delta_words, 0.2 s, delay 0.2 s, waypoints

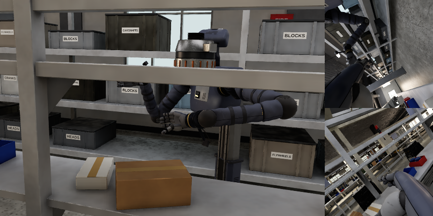R -163 145 1530, 22 17 -96, -94 -21 -25, 96, tips 15 -12 123, 21 106 124, 4 106 125, -13 107 122, -28 104 102. L -1 314 1197, -96 28 -3, 2 -5 -100, 96, tips 15 36 106, 21 -129 107, 4 -131 108, -13 -131 104, -30 -123 86. Camera 1532, 1 18 98, 100 -3 0

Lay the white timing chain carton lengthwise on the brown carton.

R away 1 tipaway 0 L left 100 down 13 near 23 tipaway 13 ccw 21 tipleft 8t500500501i500500501m500500500r500500500l499498498
